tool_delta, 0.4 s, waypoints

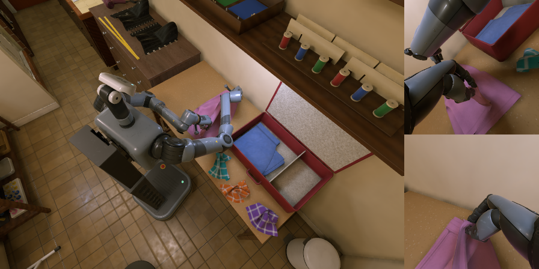R 214 1116 938, -36 84 40, 75 0 66, 0, tips 16 32 123, 24 48 124, 6 48 122, -14 43 56. L 23 1087 624, -4 100 4, -88 -2 -47, 0, tips 13 -44 121, 24 -55 124, 6 -45 63, -14 -42 57. Base. Camera 1218, 0 88 47, 100 0 0

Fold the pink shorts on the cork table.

R471505516499506500500t504531486i499482491m500490494r500500500 L527497548500498503500t505487495i499515493m500500500r500501500 B500500500
